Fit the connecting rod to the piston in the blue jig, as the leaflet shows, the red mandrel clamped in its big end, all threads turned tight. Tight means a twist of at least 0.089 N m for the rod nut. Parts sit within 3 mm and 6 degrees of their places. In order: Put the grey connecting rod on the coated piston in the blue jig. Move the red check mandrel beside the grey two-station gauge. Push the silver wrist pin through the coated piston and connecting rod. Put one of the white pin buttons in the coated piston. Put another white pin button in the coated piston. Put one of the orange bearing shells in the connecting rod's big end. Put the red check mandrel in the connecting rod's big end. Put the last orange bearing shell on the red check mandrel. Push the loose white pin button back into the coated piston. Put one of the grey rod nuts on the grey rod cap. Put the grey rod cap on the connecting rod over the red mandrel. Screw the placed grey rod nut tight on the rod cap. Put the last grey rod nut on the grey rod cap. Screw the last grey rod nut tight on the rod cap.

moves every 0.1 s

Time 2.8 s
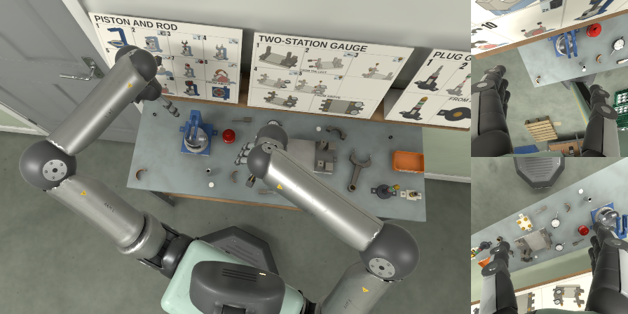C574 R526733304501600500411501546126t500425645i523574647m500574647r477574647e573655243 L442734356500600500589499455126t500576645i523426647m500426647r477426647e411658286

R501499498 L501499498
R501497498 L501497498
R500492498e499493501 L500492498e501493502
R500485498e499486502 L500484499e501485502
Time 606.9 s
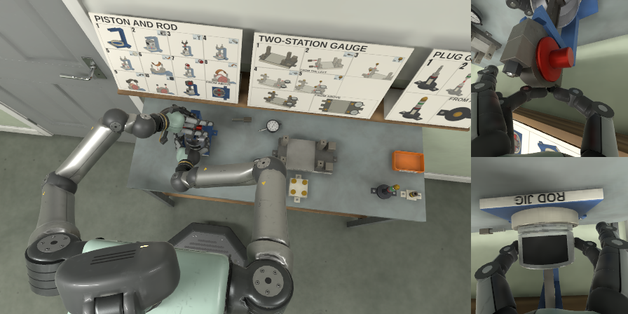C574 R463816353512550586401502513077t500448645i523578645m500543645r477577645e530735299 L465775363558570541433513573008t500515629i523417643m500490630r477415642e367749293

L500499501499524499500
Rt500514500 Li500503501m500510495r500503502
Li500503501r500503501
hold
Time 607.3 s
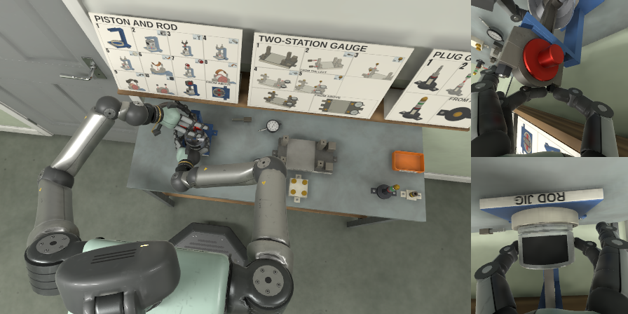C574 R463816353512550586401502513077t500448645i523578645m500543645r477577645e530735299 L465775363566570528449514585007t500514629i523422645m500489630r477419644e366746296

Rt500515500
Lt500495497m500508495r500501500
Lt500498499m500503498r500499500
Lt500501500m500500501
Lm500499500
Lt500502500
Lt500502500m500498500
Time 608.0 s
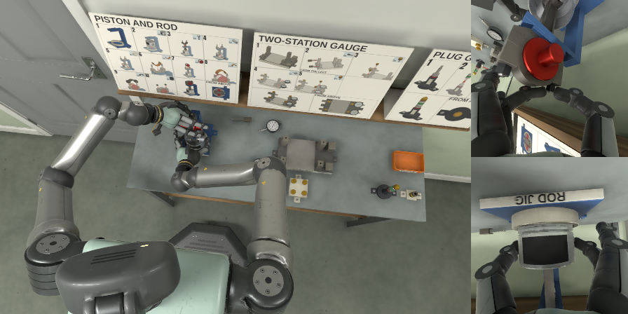C574 R463816353512550586401502513077t500448645i523578645m500543645r477577645e530735299 L465775363566570528449514585009t500515629i523422645m500488630r477419644e366746296

Lt500503500m500497500
L501500499m500497500
Lt500501500i500498499r500499499
Li500488494r500489493
L501499499501498501500i500487493r500488493
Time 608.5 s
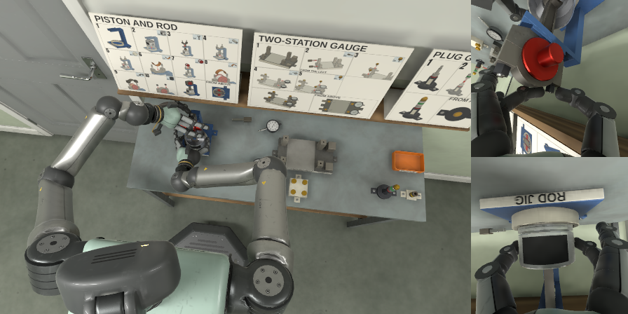C574 R463816353512550586401502513077t500448645i523578645m500543645r477577645e530735299 L466775364566570528449514585014t500518629i523416642m500485630r477414641e366746296

L502499498501483501500i500488493
L503499496500465500500r500495497
Rt500514500 L503499495500456500500i500495497r500497498e519522489
Rt500515499 L503499496501454500500e535523496
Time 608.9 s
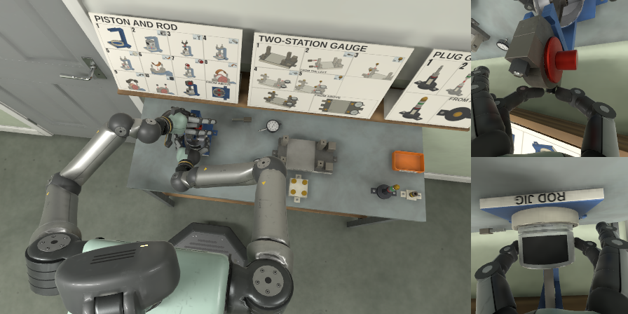C574 R463816353512550586401502513077t500448645i523578645m500543645r477577645e530735299 L466775363543571556414514549015t500517629i523407637m500485630r477406636e370752292

L504498497501455500500e554525499
L505497499501457500500t500499500i500497498r500497498e571532489
L504497499501470500500i500497497r500497497e554524486
Rt500514500 L502499496500486501500i500495496r500495496
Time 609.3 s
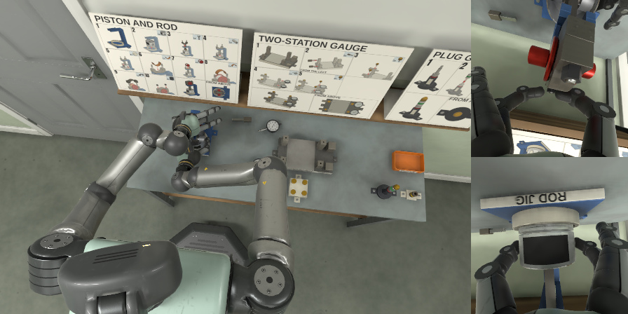C574 R464816353512550586401502512077t500448645i523578645m500543645r477577645e530735299 L466775363510570570401515500014t500517629i523404634m500485630r477404634e393764287

hold
hold
Li500499499r500499499
Rt500515499 Lt500499500i500497497m500501500r500498498
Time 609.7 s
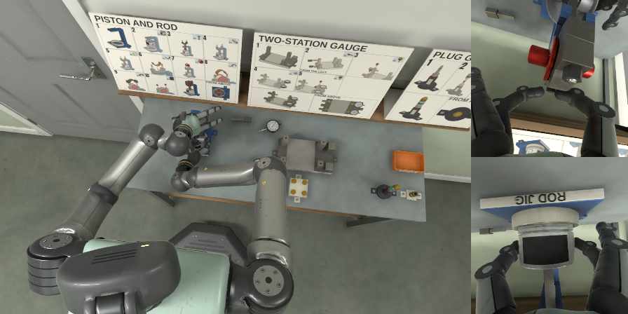C574 R463816353512550586401502513077t500448645i523578645m500543645r477577645e530735299 L466775363509570571401514499014t500517629i523400632m500485630r477400631e395765287

Lt500496500m500504500
Lt500495500m500505500r500497497
Lt500500499i500499499
Rt500514500 Lt500501499m500505500
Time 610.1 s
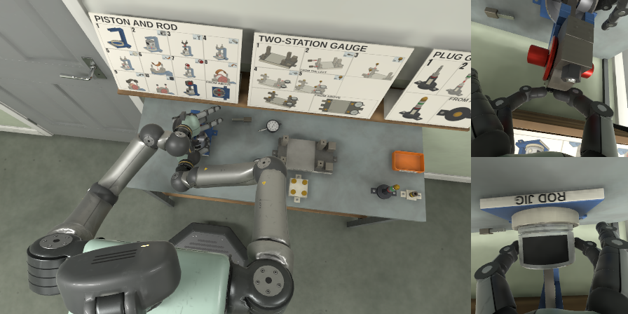C574 R463816353512550586401502513077t500448645i523578645m500543645r477577645e530735299 L466775363509570571401514499008t500515629i523398629m500489630r477401632e395765287

Lt500500499m500501500
Rt500515500 Lt500496499i500502502m500504498r500498498
Lt500495498i500504504r500501500
Li500506505r500501501
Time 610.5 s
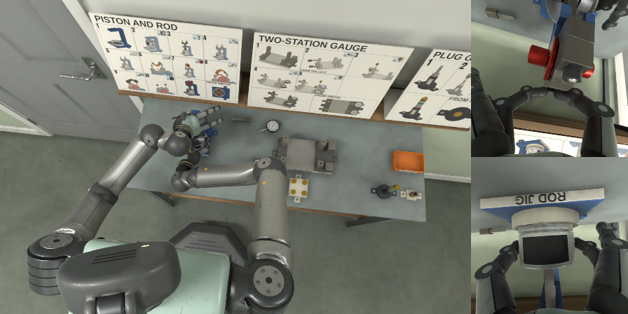C574 R463816353512550586401502513077t500448645i523578645m500543645r477577645e530735299 L466775363509570571401514499008t500515629i523399631m500490631r477403634e395765287

Lt500495498i500506505m500505497r500501501
Li500505504m500506497r500501501
Lt500494497i500506505m500507496r500502502
L501499499500501500500i500507505m500508495r500504503
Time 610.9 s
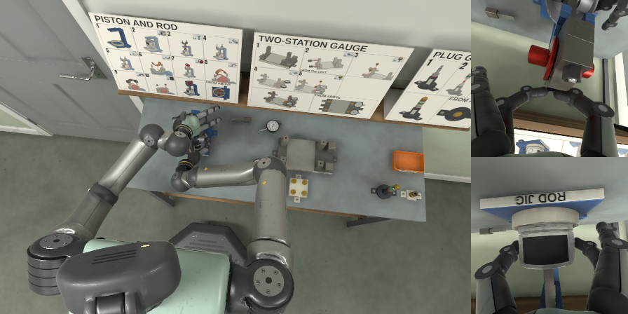C574 R463816353512550586401502513077t500448645i523578645m500543645r477577645e530735299 L466775363509570571401514499007t500515629i523406636m500490630r477405636e395765287

L500500499500512500500
L499500500500526500500t500493496i500502502m500509494r500504502
L498500500500533500500i500503502m500510494r500504503
Rt500514499 L497500500499535500500r500505503
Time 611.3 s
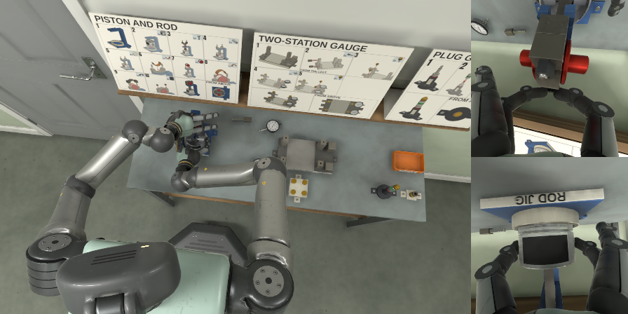C574 R463816353512550586401502513077t500448645i523578645m500543645r477577645e530735299 L466775363534570563407514535008t500515629i523411640m500490630r477409639e379757291

L498500500499535500500i500501501r500507504
L499500501500535499500r500503502
Rt500515500 L499500502500535499500r500504502
L500500502500535500500i500498498r500504502
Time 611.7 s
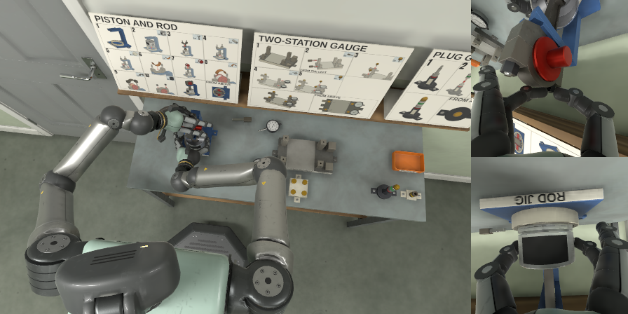C574 R463816353512550586401502512077t500448645i523578645m500543645r477577645e530735299 L465775363559570541433514573008t500515629i523413641m500490630r477414641e366749293

L500500501500523500500t500493497r500503501
L501500500500510500500r500503501
L502500500500502500500r500503501
Lr500504502
hold
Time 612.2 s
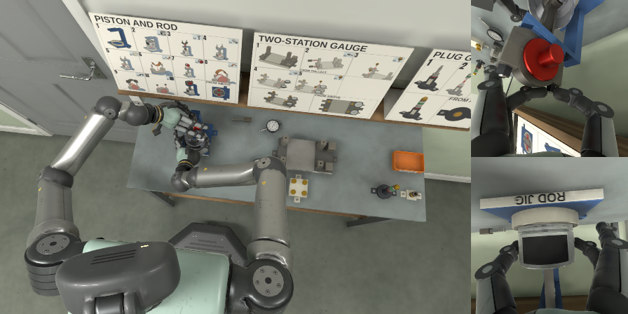C574 R463816353512550586401502513077t500448645i523578645m500543645r477577645e530735299 L465775363566570528449514585008t500515629i523416643m500489630r477420644e366746296

Lt500494497i500495497m500509495
Lt500497499i500498499m500504498r500500499
Lt500501500i500500501m500501500r500498499
Lm500499500r500498499
Li500501501
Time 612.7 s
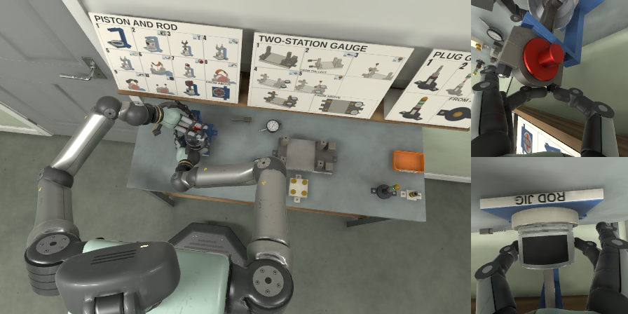C574 R463816353512550586401502513077t500448645i523578645m500543645r477577645e530735299 L465775363566570528449514585008t500515629i523417643m500489630r477420644e366746296

Lt500502500i500502502m500498500
Rt500515499 Lt500503500i500498499m500496500r500496498
Li500497498
Lt500501500m500497501
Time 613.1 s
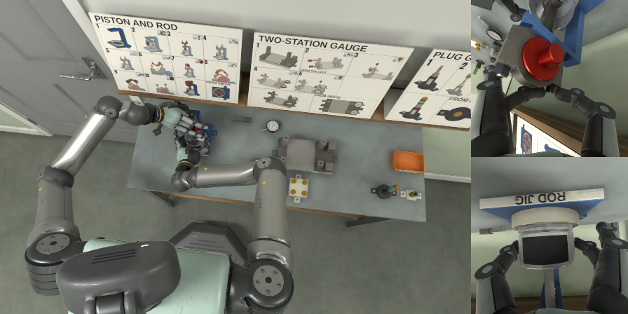C574 R463816353512550586401502513077t500448645i523578645m500543645r477577645e530735299 L466775363566570528449514585014t500518629i523416643m500486630r477417642e366746296

Rt500514500 Lm500498501
Lm500498501
L501500498500486500500
Rt500515499 L502500497500467500500
L503499495500457500500i500493496m500500501r500493496
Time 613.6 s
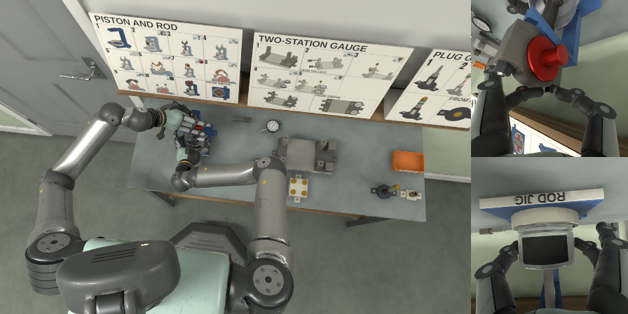C574 R463816353512550586401502513077t500448645i523578645m500543645r477577645e530735299 L466775364558570542431515571015t500517628i523417644m500484630r477416642e366749293

L504499495501454500500m500501500e532523494
L504499497501455500500r500492495
Rt500514500 L505497498501457500500t500499500i500490493r500493495
L504497498501466501500i500491493e562527486
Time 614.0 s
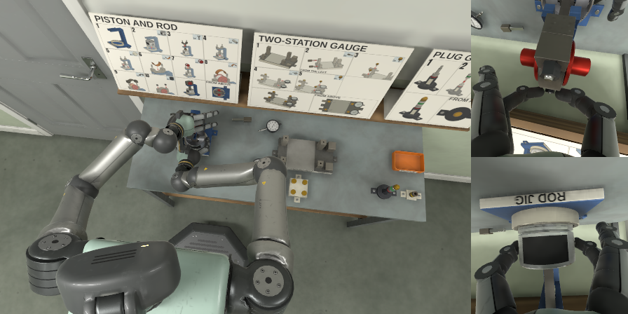C574 R463816353512550586401502513077t500448645i523578645m500543645r477577645e530735299 L466775364521570568402515514015t500517629i523411640m500485631r477408637e386760291

L503498497501483501500i500493495r500494495e531514490
Rt500515500 L500499497500495501500i500495496r500495496
Lt500499500
Li500495496
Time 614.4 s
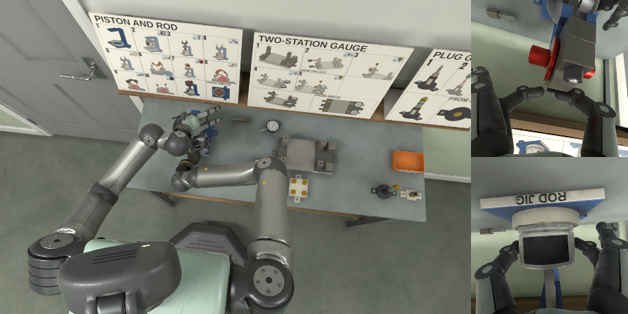C574 R463816353512550586401502513077t500448645i523578645m500543645r477577645e530735299 L466775363510570570401515499014t500517629i523405636m500485631r477402632e395765287

hold
Li500496496
L500499498i500497497
Li500498498
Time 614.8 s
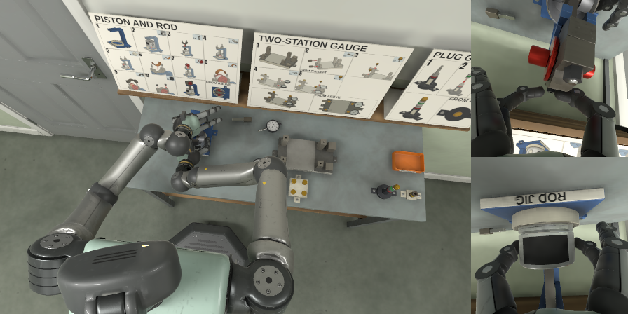C574 R463816353512550586401502513077t500448645i523578645m500543645r477577645e530735299 L466775363509570571401514499014t500517629i523403634m500485631r477401632e395765287

Li500496497
hold
Li500496497
Li500498498
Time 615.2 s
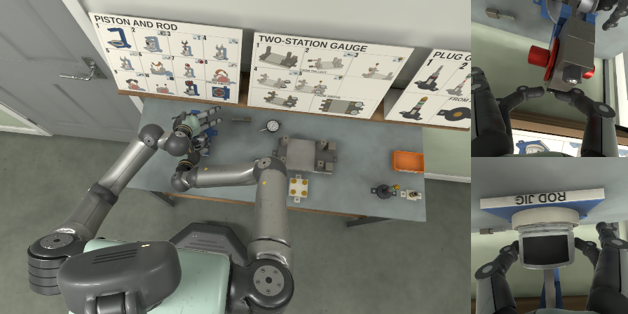C574 R463816353512550586401502513077t500448645i523578645m500543645r477577645e530735299 L466775363509570571401514499014t500517629i523401633m500485631r477401632e395765287

hold
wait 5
Li500497498m500501500r500496497
Lt500496500m500504500
Lt500495500m500505500
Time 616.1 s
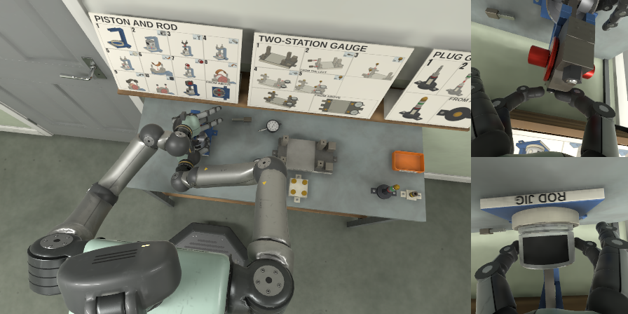C574 R463816353512550586401502513077t500448645i523578645m500543645r477577645e530735299 L466775363509570571401514499013t500516629i523398630m500486631r477398629e395765287

Lt500501500m500505500
Lt500501500m500505500
L501498499501502500500t500499499m500502499
Rt500515499 L500499499501514500500t500496498i500502502m500504497r500502502
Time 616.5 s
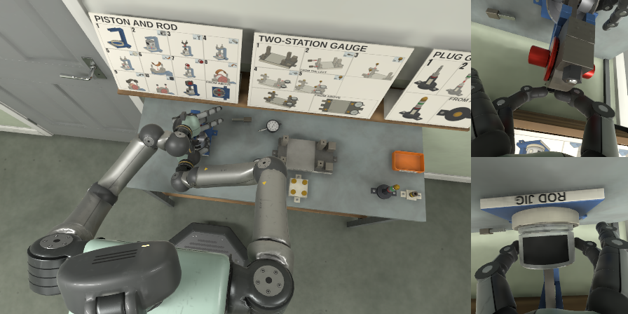C574 R463816353512550586401502513077t500448645i523578645m500543645r477577645e530735299 L466775363510570571401514499008t500516629i523398629m500490631r477397629e394765287

L498500500500527500500i500504504r500504504
L496500500499534500500t500494498i500505504m500504498r500505505e442471512
Rt500514500 L497499500499536500500t500494497i500505504m500505498r500506505
L498499501499536499500t500494497i500505504m500507497r500505504
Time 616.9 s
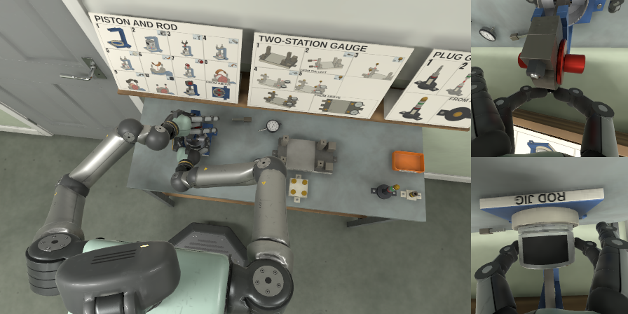C574 R463816353512550586401502513077t500448645i523578645m500543645r477577645e530735299 L466775363540570559411514544008t500515629i523403634m500489630r477402633e373754292

L499499501500535499500i500506505m500508496r500504503
Rt500515499 L500499502500535500500t500494497i500507505m500509496r500503502
L500499502500533500500
L501499501500520500500t500493496m500510495r500501501
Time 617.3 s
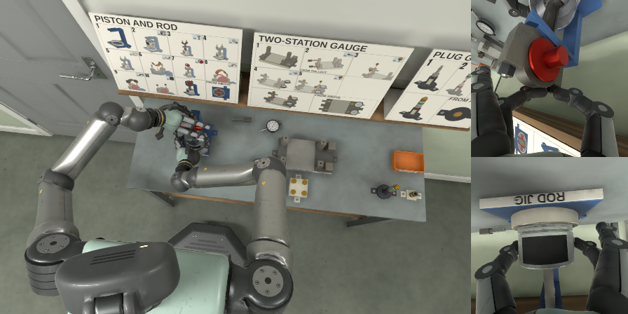C574 R463816353512550586401502513077t500448645i523578645m500543645r477577645e530735299 L465775363564570532444514582008t500515629i523410639m500489630r477410639e366747295

Rt500514500 Li500504503r500501500
L502499500500501500500i500505503
hold
Rt500515499 Li500501500r500505503
